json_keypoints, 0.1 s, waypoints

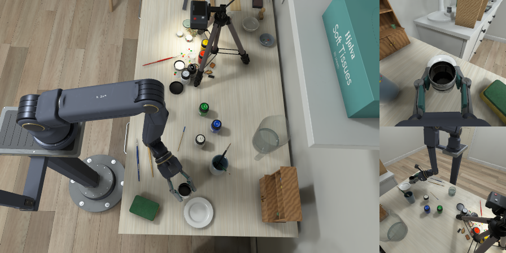R 528 -160 79, 55 -73 -41, -80 -60 0, 48. Camera 496 -300 1092, 4 36 -93, 100 2 5
{"arm": {"points": [461.8, -72.0, 127.9, 554.8, -139.2, 79.0, 500.6, -180.1, 79.2]}}

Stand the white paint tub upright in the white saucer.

{"arm": {"points": [464.1, -73.4, 128.6, 555.4, -141.9, 79.7, 504.7, -180.1, 79.9]}}
